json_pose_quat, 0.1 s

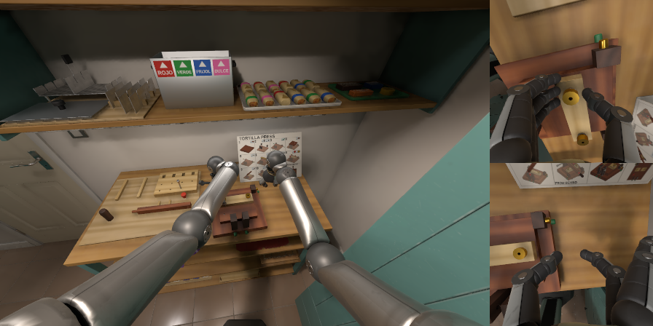R 701 -133 173, 30 -4 -95, 14 -99 8, 27, tips 0 -23 145, 23 101 130, 0 22 147, -23 101 131. L 661 121 111, 0 0 -100, 99 -11 0, 34, tips 0 26 145, 23 -25 146, 0 -25 147, -23 -25 147. Base. Head 0 41. Camera 142 0 811, 75 0 -66, 0 -100 0
{"right": {"position": [0.701, -0.133, 0.173], "rotation": [0.031, 0.986, 0.074, 0.149], "gripper": 0.027, "thumb": [0.000, -0.023, 0.145], "index": [0.023, 0.101, 0.130], "middle": [0.000, 0.022, 0.147], "ring": [-0.023, 0.101, 0.131]}, "left": {"position": [0.661, 0.121, 0.111], "rotation": [0.001, 0.745, 0.667, -0.001], "gripper": 0.034, "thumb": [0.000, 0.026, 0.145], "index": [0.023, -0.025, 0.146], "middle": [0.000, -0.025, 0.147], "ring": [-0.023, -0.025, 0.147]}, "base": [0.000, 0.000, 0.000], "head": [-0.001, 0.717]}

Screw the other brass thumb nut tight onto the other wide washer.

{"right": {"position": [0.700, -0.133, 0.173], "thumb": [0.000, -0.024, 0.145], "index": [0.023, 0.103, 0.129], "ring": [-0.023, 0.103, 0.128]}, "left": {"position": [0.658, 0.121, 0.111], "rotation": [-0.002, 0.610, 0.792, 0.001], "gripper": 0.033, "thumb": [0.000, 0.027, 0.145], "index": [0.023, -0.024, 0.147]}}
